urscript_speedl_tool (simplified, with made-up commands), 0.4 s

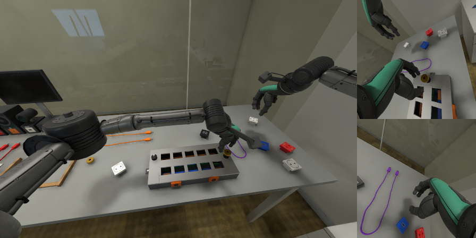R 348 291 438, -1 100 1, 10 -1 100, 33, tips 15 23 125, 24 71 125, 7 71 125, -10 40 66, -21 39 60. L 177 369 302, -1 100 3, -79 1 -62, 35, tips 15 -22 124, 24 -72 126, 7 -72 125, -9 -41 66, -21 -40 59. Base. Head 5 29. Camera 1280, -1 61 79, 100 2 0

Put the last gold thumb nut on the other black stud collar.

right: speedl(in_tool([0.000, 0.000, 0.000, 0.00, 0.00, 0.00]), a=5)
right: rq_move(167)
right: set_thumb([0.000, 0.000, 0.000])
right: set_index([0.000, 0.000, 0.000])
right: set_middle([0.000, 0.000, 0.000])
right: set_ring([0.000, 0.000, 0.000])
right: set_little([0.000, 0.000, 0.000])
left: speedl(in_tool([-0.167, 0.196, -0.026, -0.02, 0.04, -0.45]), a=5)
left: rq_move(155)
left: set_thumb([0.000, 0.000, 0.000])
left: set_index([0.000, 0.000, 0.000])
left: set_middle([0.000, 0.000, 0.000])
left: set_ring([0.000, 0.000, 0.000])
left: set_little([0.000, 0.003, -0.001])
set_base([0.000, 0.000, 0.000])
set_head([0.00, 0.00])
